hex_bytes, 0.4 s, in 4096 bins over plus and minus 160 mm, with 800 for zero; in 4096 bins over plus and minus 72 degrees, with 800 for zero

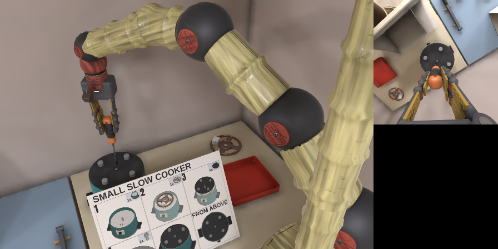R -275 650 886, 1 100 3, -99 1 13, 31. Base. Camera 976, -2 59 80, 100 4 0

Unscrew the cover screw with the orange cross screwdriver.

80684A83781F804CC5D63800800800
